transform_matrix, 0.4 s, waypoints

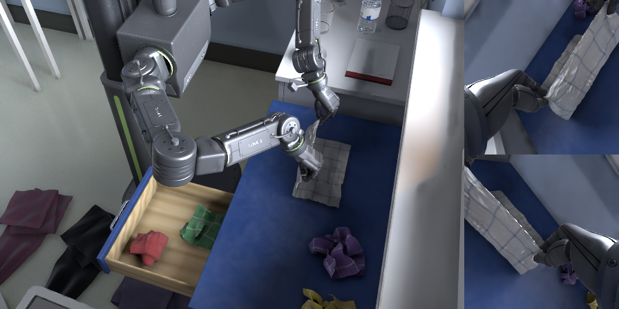R 523 -206 209, -12 -3 -99, 97 20 -12, 0, tips 13 34 105, 15 42 105, 5 41 107, -11 38 103, -23 40 91. L 523 5 210, -11 4 -99, -94 31 11, 0, tips 12 -38 104, 21 -42 106, 2 -39 106, -10 -38 102, -23 -40 92. Base. Camera 606 -992 1217, -23 60 -77, 95 32 -3
right matrix: -0.199 0.973 -0.115 0.523 0.980 0.198 -0.028 -0.206 -0.004 -0.119 -0.993 0.209; gripper: 0.000; thumb: 0.013 0.034 0.105; index: 0.015 0.042 0.105; middle: 0.005 0.041 0.107; ring: -0.011 0.038 0.103; little: -0.023 0.040 0.091
left matrix: -0.316 -0.943 -0.108 0.523 -0.949 0.314 0.037 0.005 -0.001 0.114 -0.993 0.210; gripper: 0.000; thumb: 0.012 -0.038 0.104; index: 0.021 -0.042 0.106; middle: 0.002 -0.039 0.106; ring: -0.010 -0.038 0.102; little: -0.023 -0.040 0.092
base: 0.000 0.000 0.000

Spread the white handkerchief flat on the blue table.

right matrix: -0.158 0.930 -0.332 0.586 0.987 0.147 -0.056 -0.205 -0.003 -0.337 -0.942 0.179; thumb: 0.015 0.056 0.095; index: 0.017 0.030 0.101; middle: 0.004 0.032 0.102; ring: -0.011 0.039 0.102
left matrix: -0.212 -0.922 -0.325 0.586 -0.977 0.198 0.075 0.006 -0.005 0.333 -0.943 0.180; thumb: 0.015 -0.056 0.094; index: 0.016 -0.030 0.101; middle: 0.004 -0.032 0.102; ring: -0.010 -0.039 0.102; little: -0.023 -0.041 0.092
